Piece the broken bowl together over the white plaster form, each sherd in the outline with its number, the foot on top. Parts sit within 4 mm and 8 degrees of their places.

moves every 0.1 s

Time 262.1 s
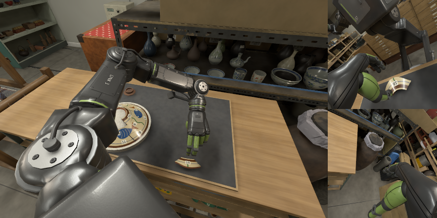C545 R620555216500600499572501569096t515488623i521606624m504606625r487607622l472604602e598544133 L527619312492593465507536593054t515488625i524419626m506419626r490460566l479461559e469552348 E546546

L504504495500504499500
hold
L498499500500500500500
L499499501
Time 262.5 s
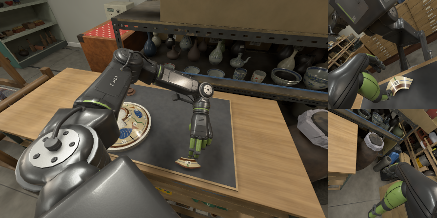C545 R620555216500600499572500569096t515488623i521606624m504606625r487607622l472604602e598543133 L529620311491593465511536593054t515488625i524419626m506419626r490460566l479461559e473553347 E546546

hold
L499501499
L498506497
L497513496
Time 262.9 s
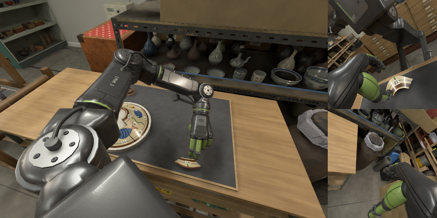C545 R620555216500600499572500569096t515488623i521606624m504606625r487607622l472604602e598544133 L529622311491593465511536593054t515488625i524419626m506419626r490460566l479461559e472554347 E546546

L496521493501500499500
L495526492
L495525492e503510499
Re500500500 L496521493
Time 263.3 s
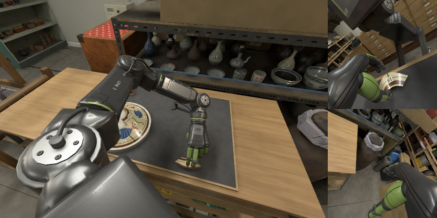C545 R620555216500600499572500569096t515488623i521606624m504606625r487607622l472604602e598544133 L527632308492594466511535593054t515488625i524419626m506419626r490460566l479461559e473559347 E546546

L498514494
L498509496t500494500i500506500m500506500
L498505498t500498500i500501500m500501500
L499502499t500494499i500503499m500503499r500500499l500500499
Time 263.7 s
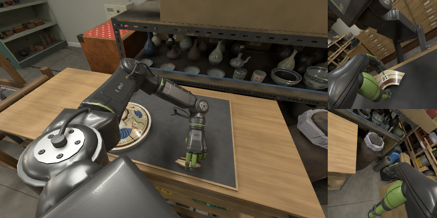C545 R620555216500600499572500569096t515488623i521606624m504606625r487607622l472604602e598543133 L527637306492594466511535593048t515485625i524422626m506422626r490460566l479461559e474561347 E546546

Lt500496500i500506500m500505500r501500500l501500500
Lt500496500i500505500m500505500r500500501
Lt500497500i500504500m500505500r500500501l500500501
Lt500496500i500499500m500499500
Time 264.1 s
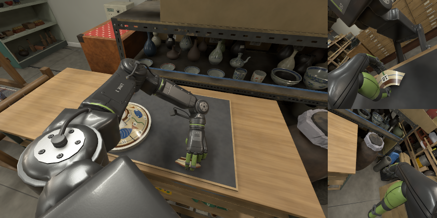C545 R620555216500600499572500569096t515488623i521606624m504606625r487607622l472604602e598543133 L527637306492594466511535593041t515481624i524425625m506425626r490460566l479461560e475561347 E546546

Lt500499500i500501500m500501500
Lt500495499i499504499m500503499r500500498l500500499
Lt501492498i499507499m500507498r500500497l501500497
Lt501490498
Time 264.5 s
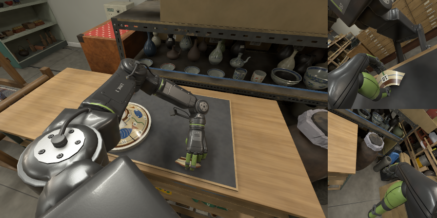C545 R620555216500600499572500569096t515488623i521606624m504606625r487607622l472604602e598543133 L527637306492594466511535593039t515480624i524426625m506426625r490460565l479461559e475561346 E546546

L497499499t501489498i500506499r500500497l501499497
L496499499r500500497l501500497
Lr500500497
Lr500500497l500500498
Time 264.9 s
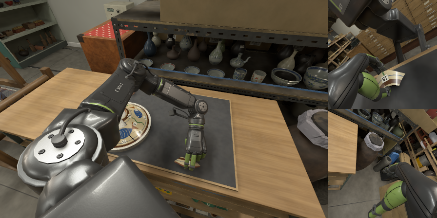C545 R620555216500600499572500569096t515488623i521606624m504606625r487607622l472604602e598543133 L526637306492594466511535593038t515480624i524427625m506427625r490460561l480461555e474561347 E546546

hold
Lr500499497l500500498
L499498500
L499494500l500499498
L499489500r499499498
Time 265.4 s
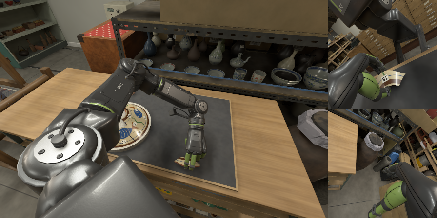C545 R620555216500600499572500569096t515488623i521606624m504606625r487607622l472604602e598543133 L526636306492594466511535593038t515480624i524427625m506427625r491459558l479460552e473561347 E546546

L499484500
L497479500501500500500
L492475501503500500500r500498499l500499499e487484502
L482472505506500499500e476477503
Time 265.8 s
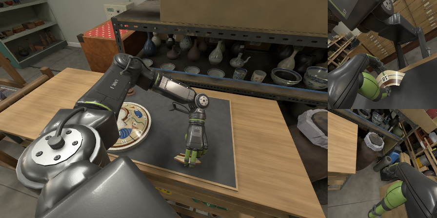C545 R620555216500600499572501569096t515488623i521606624m504606625r487607622l472604602e598543133 L525628306492594468511533594038t515480624i524427625m506427625r490458556l478459551e470556347 E546546

Re501501501 L466470510510500498500e458474500
L453471514513500497500e442476494
Re499498499 L447475516514500497500e436482488
L445480517514500497500e433491481
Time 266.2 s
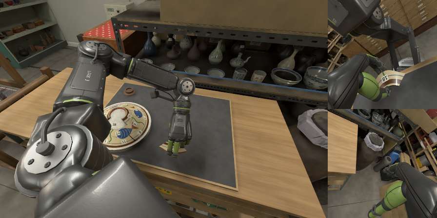C545 R620555216500600499572500569096t515488623i521606624m504606625r487607622l472604602e598544133 L508616312496599485512515598038t515480624i524427625m506427625r490457556l478458551e447546345 E546546

L444483518515500498500e434499475
L444487518515500498500
L444489519515500498500
L443492520515500498500
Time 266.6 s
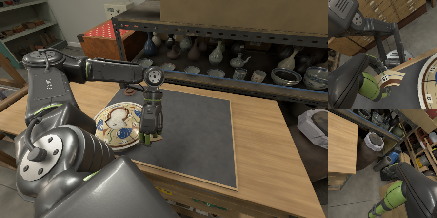C545 R620555216500600499572500569096t515488623i521606624m504606625r487607622l472604602e598543133 L485610321501600507512493599038t515480624i524427625m506427625r490457556l478458551e419549332 E546546

L443494520515500499500
L443497520515500499500e455526446
L443501521514500498500e463522444
L446506522514500498500e469506446
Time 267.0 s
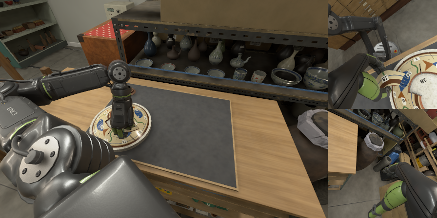C545 R620555216500600499572500569096t515488623i521606624m504606625r487607622l472604602e599543133 L461609331506596528511472595038t515480624i524427625m506427625r490457556l478458551e399560309 E546546

L454512520515500499500
L466515517514500499500
L481515512510500499500
L492511508505500500500
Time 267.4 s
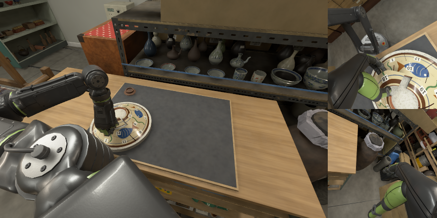C545 R620555216500600499572500569096t515488623i521606624m504606625r487607622l472604602e599544133 L447615339509589545509454588038t515480624i524427625m506427625r490457556l478458551e392560293 E546546

L498505504
hold
L501500500
hold
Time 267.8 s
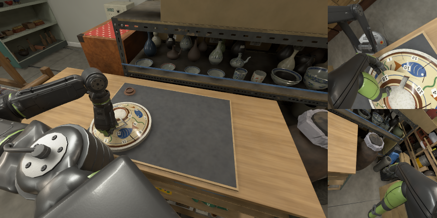C545 R620555216500600499572500569096t515488623i521606624m504606625r487607622l472604602e599544133 L446616339509588547510453588038t515480624i524427625m506427625r490457556l478458551e392560292 E546546

L501501502
L502505505500500501500
L503508507500500502500
L503508508499499502500
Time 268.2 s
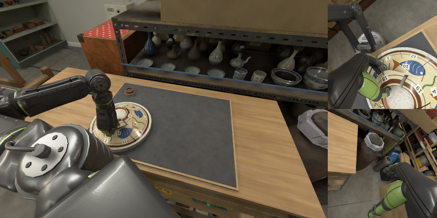C545 R620555216500600499572500569096t515488623i521606624m504606625r487607622l472604602e599544133 L447619341507588546510453588038t515480624i524427625m506427625r490457556l478458551e393559294 E546546

L503506507499499502500
L502504504
hold
L501500500
hold
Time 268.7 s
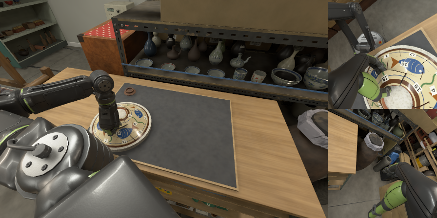C545 R620555216500600499572500569096t515488623i521606624m504606625r487607622l472604602e599544133 L447621343505589546510454588038t515480624i524427625m506427625r490457556l478458551e394558298 E546546

hold
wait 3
L502499501
hold
hold
